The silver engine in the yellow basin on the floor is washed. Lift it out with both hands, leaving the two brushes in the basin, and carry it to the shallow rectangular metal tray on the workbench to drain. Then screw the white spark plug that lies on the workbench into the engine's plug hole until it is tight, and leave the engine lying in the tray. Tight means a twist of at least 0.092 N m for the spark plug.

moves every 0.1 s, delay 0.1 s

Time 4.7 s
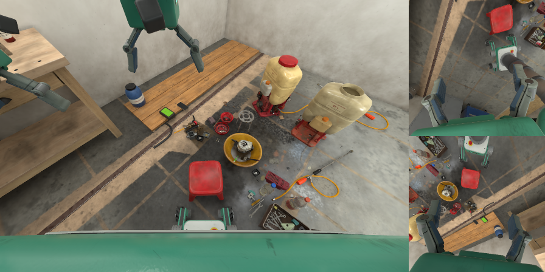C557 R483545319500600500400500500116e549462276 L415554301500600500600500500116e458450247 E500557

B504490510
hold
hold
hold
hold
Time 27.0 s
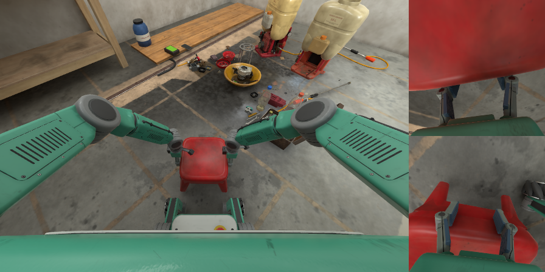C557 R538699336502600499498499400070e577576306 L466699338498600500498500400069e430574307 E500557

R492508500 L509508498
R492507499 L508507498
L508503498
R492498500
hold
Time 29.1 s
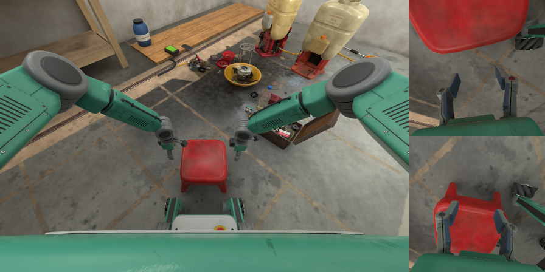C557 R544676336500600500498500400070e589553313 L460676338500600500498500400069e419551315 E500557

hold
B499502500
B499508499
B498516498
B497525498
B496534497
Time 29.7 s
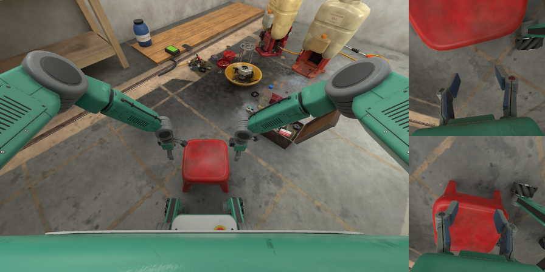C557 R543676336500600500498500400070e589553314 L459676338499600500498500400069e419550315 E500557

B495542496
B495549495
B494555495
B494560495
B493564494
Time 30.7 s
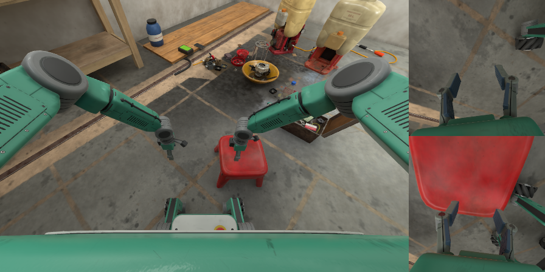C557 R544676336500600500498500400070e589553314 L459676338500600500498500400069e419551315 E500557

B493569494
B493565495
B493561495
B494556495
B495549495
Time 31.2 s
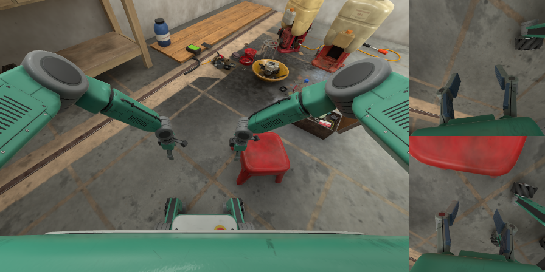C557 R545676336501600500498500400070e592553314 L460676338500600500498500400069e423550315 E500557

B495542496
B496535497
B497527498
B498519498
B499509499
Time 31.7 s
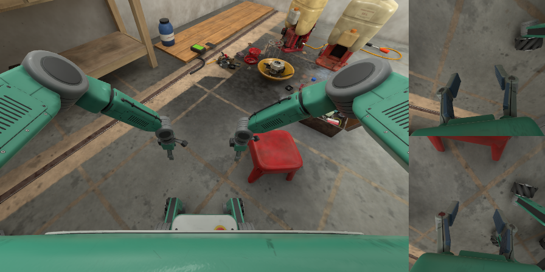C557 R545676336501600500498500400070e592553314 L461676338500600500498500400069e422550315 E500557

B502503500
B506501499
B513503497
B520505496
B526507495
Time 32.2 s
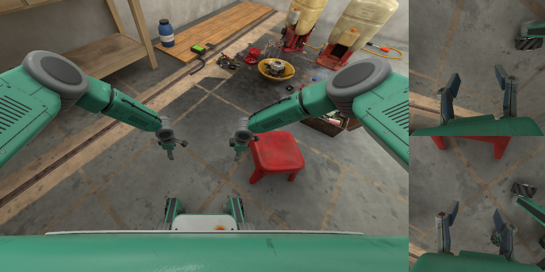C557 R544676336500600500498500400070e589553314 L460676338500600500498500400069e419550315 E500557

B532508493
B538508492
B544509491
B549511490
B553512489
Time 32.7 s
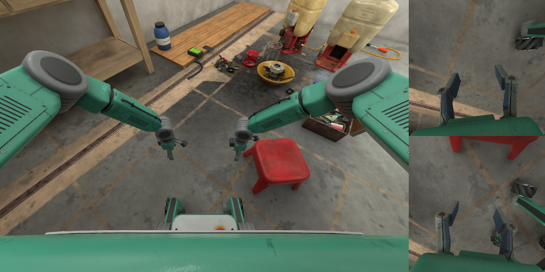C557 R544676336500600500498500400070e589553311 L460676338500600500498500400069e419551312 E500557

B558513488
B562514488
B565515487
B568515486
B570515486
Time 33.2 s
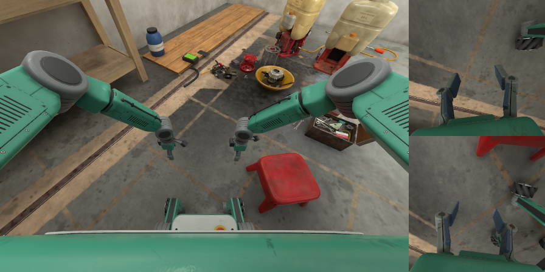C557 R544676336500600500498500400070e589553314 L460676338500600500498500400069e419551315 E500557

B572516486
B573516485
B573516485
B573516485
B572516485
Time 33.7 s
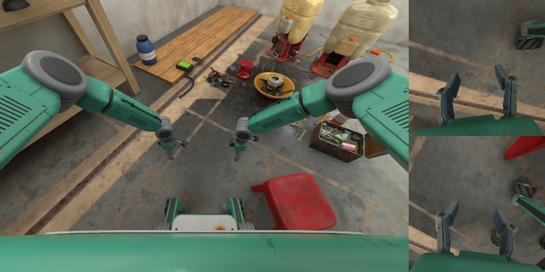C557 R544676336500600500498500400070e590553310 L460676338500600500498500400069e420550310 E500557

B571516486
B568516486
B566515486
B562514487
B559513488
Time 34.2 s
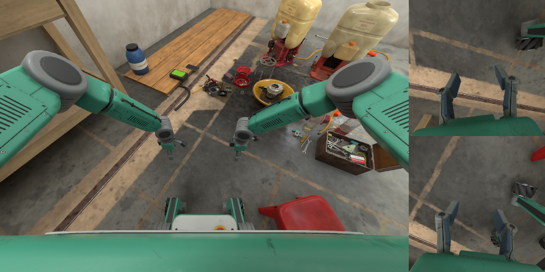C557 R545676336501600500498500400070e590553310 L460676338500600500498500400069e420550311 E500557

B555512489
B550511490
B545511491
B539510492
B533508493
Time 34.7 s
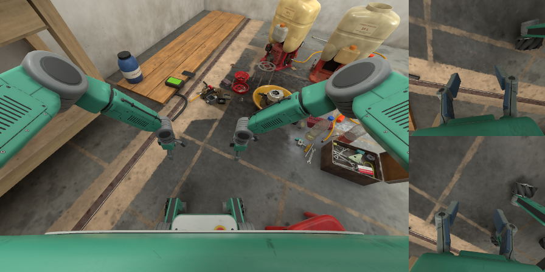C557 R544676336500600500498500400070e590553311 L460676338500600500498500400069e420550312 E500557

B527506495
B522505496
B515503497
B508502498
B504500499
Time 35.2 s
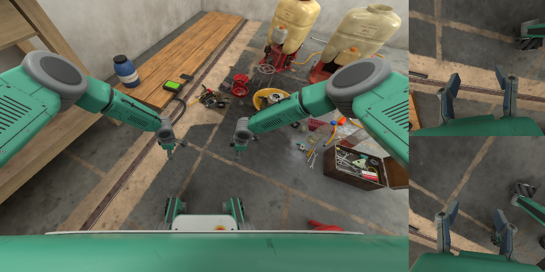C557 R545676336501600499498499400070e590553313 L460676338500600500498500400069e420550314 E500557

B506499497
B512498494
B519497490
B526495487
B533494483
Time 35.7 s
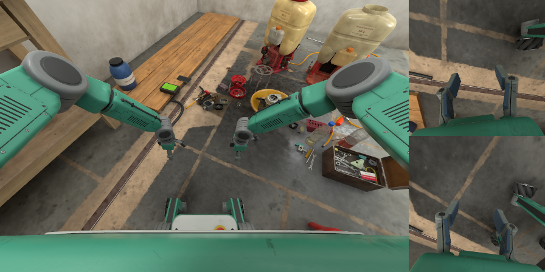C557 R545676336501600500498500400070e589553313 L460676338500600500498500400069e419551313 E500557

B540492480
B546491478
B551490475
B556489472
B560488470
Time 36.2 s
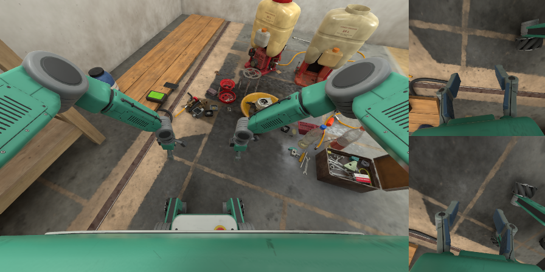C557 R545676336501600500498500400070e588553311 L460676338500600500498500400069e418551311 E500557

B565488468
B567487466
B569486465
B571485465
B573485464
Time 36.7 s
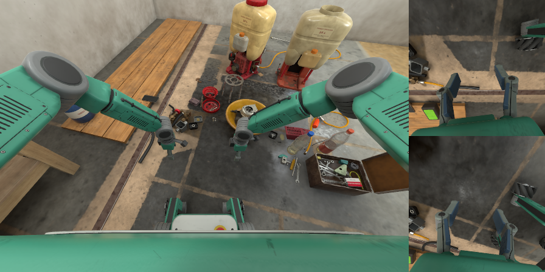C557 R545676336501600500498500400070e588553311 L460676338500600500498500400069e418551310 E500557

B573486463
B572486464
B571486464
B570486465
B568486467
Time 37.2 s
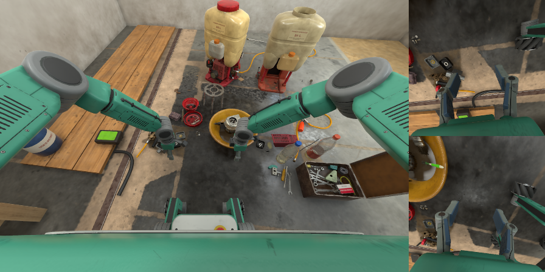C557 R545676336500600500498500400070e588553311 L460676338500600500498500400069e418550310 E500557

B564487468
B560488470
B555489472
B551490475
B545492477
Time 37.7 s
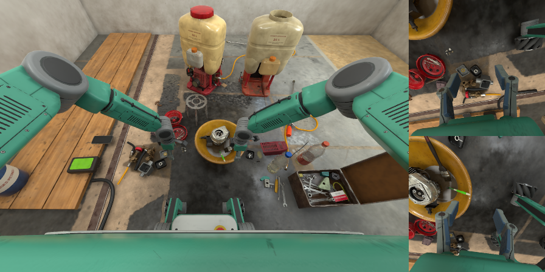C557 R544676336500600500498500400070e588553311 L460676338500600500498500400069e418550311 E500557

B540493480
B533494483
B526495487
B519496490
B513498494
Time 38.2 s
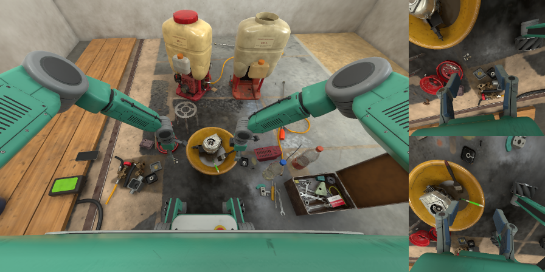C557 R544676336500600500498500400070e589553313 L460676338500600500498500400069e419550314 E500557

hold
hold
hold
hold
hold
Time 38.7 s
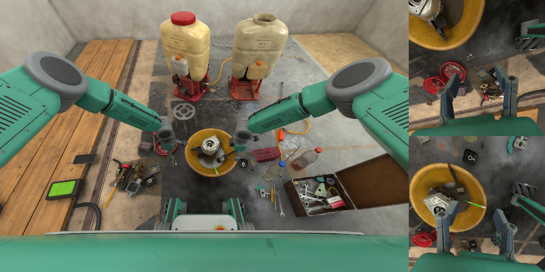C557 R544676336500600500498500400070e589553313 L460676338500600500498500400069e419550315 E500557

hold
B503500500
B513499499
B528498497
B542496496
B552495496
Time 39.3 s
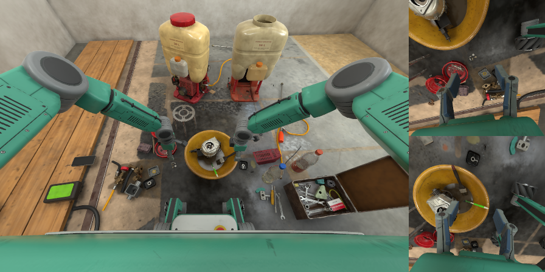C557 R544676336501600500498500400070e590553316 L460676338500600500498500400069e420551318 E500557

B557495495
B559495495
B554495495
B545496496
B531497497
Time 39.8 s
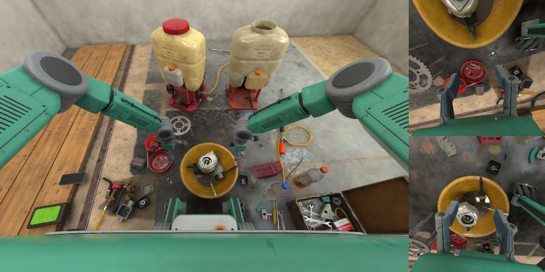C557 R544676336500600499498499400070e589553313 L460676337500600500498500400069e419550314 E500557

B516499498
hold
hold
hold
hold
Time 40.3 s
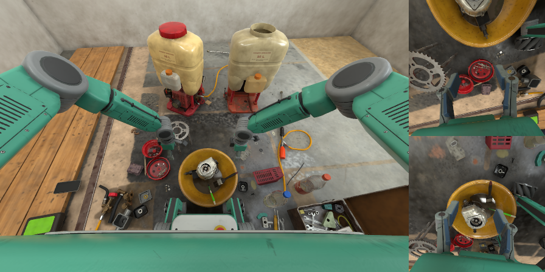C557 R544676336500600500498500400070e589553314 L460676338500600500498500400069e419550315 E500557

hold
R495506498504499501465 L505509494504499499483
R489515496508498502500 L510520488509497499500
R484521493512497502500 L514529482512496499500e523519497
R481523493514497503500e485523495 L517531480513496498500e511533493
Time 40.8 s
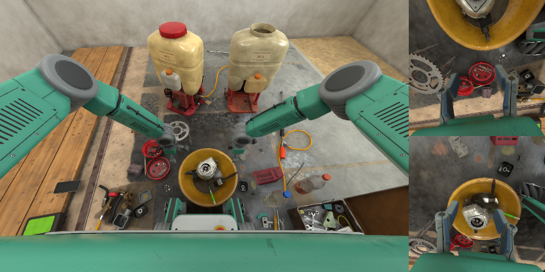C557 R540682335498600510501510400062e584556313 L463684334501599510501510401054e426554315 E500557

R480525493514496503500e492532491 L518534479514495497500
R480525493514496504500 L518534480515495497500
R480524494514497503500 L517532482515495497500
R482522494514497503500 L516530483514496498500
R486518496512498503500 L512524486512496498500
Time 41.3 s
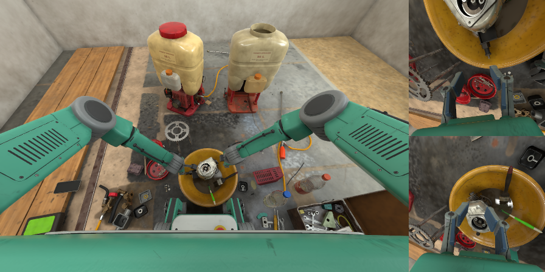C557 R531694332492595531506531405035e582570309 L472700325503595532510531406052e426574308 E500557

R490512497508498502500 L509517489509497498500
R495506499505499501500 L504509494
R498501499
hold
hold
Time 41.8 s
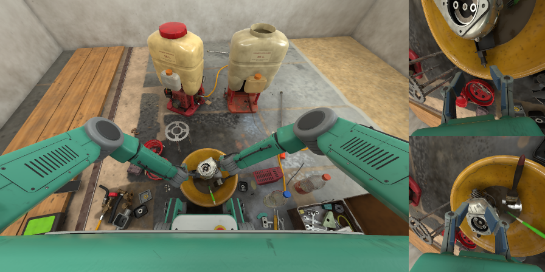C557 R527699331489591540507541409035e581580304 L475707321504591541513540409052e428586301 E500557

hold
hold
L499499500
R500499501 L499499501
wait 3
R500511501 L503510501
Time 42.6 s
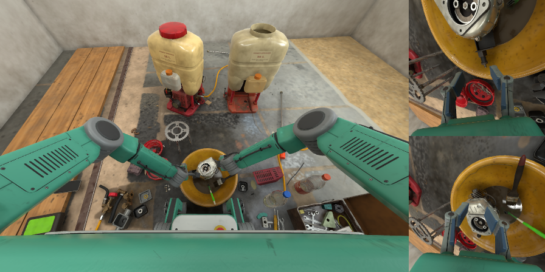C557 R527700331489591540507541409035e581580304 L475707321504591541513540409052e428586301 E500557

R500524504500499500500 L506523503500499501500
R500532504500498500500 L508530503500498501500
R500530505 L508528504501498500500
R500527504500499500500 L506525504
R499522505 L504520504
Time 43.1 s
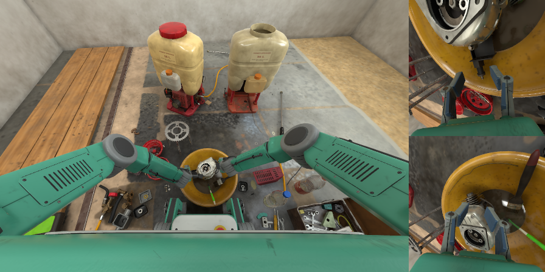C557 R527715334488591539509540409035e572592296 L478722323502591542515541410052e438597291 E500557

R499517505 L503516505
R498514505 L502514505
R499513505 L501513505
R498511504 L501511505
R499505503 L500505503
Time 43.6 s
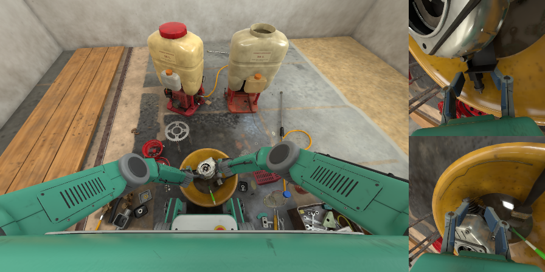C557 R526723336488591539509540409035e565598289 L479730326503591542515541410052e445604282 E500557

hold
hold
hold
hold
hold
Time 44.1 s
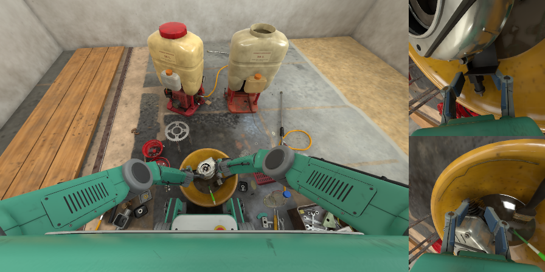C557 R526724337488591539509541409035e562601287 L479731327503591542515541410052e448606279 E500557

hold
R500497499
hold
hold
hold
